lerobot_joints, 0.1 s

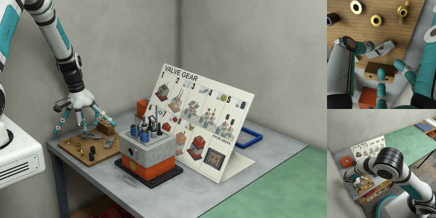R joints -38 42 104 -18 34 9, 505 288 61, 11 -13 -98, 73 68 -1, 52, tips 0 -34 147, 113 -36 130, 20 28 146, -20 28 146, -113 -37 129. Torso joints 744. Base. Camera -161 -920 755, 59 69 -42, 75 -66 -1
{"j1.pos": -37.5, "j2.pos": 42.4, "j3.pos": 104.0, "j4.pos": -17.9, "j5.pos": 34.2, "j6.pos": 9.2, "grip.pos": 33, "thumb_x.pos": 0.0, "thumb_y.pos": -33.6, "thumb_z.pos": 146.7, "index_x.pos": 112.5, "index_y.pos": -36.4, "index_z.pos": 129.6, "middle_x.pos": 20.0, "middle_y.pos": 28.1, "middle_z.pos": 146.2, "ring_x.pos": -20.4, "ring_y.pos": 27.9, "ring_z.pos": 146.5, "little_x.pos": -112.7, "little_y.pos": -36.8, "little_z.pos": 129.3, "t1.pos": 744.1, "forward.pos": 0.0, "left.pos": 0.0, "turn_left.pos": 0.0}

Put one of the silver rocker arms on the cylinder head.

{"j1.pos": -37.2, "j2.pos": 44.8, "j3.pos": 103.5, "j4.pos": -19.1, "j5.pos": 32.0, "j6.pos": 10.0, "grip.pos": 28, "thumb_x.pos": 0.0, "thumb_y.pos": -28.6, "thumb_z.pos": 146.7, "index_x.pos": 112.5, "index_y.pos": -36.4, "index_z.pos": 129.7, "middle_x.pos": 18.1, "middle_y.pos": 24.7, "middle_z.pos": 146.2, "ring_x.pos": -17.4, "ring_y.pos": 23.9, "ring_z.pos": 146.5, "little_x.pos": -112.9, "little_y.pos": -36.3, "little_z.pos": 129.7, "t1.pos": 744.2, "forward.pos": 0.1, "left.pos": 0.0, "turn_left.pos": 0.0}
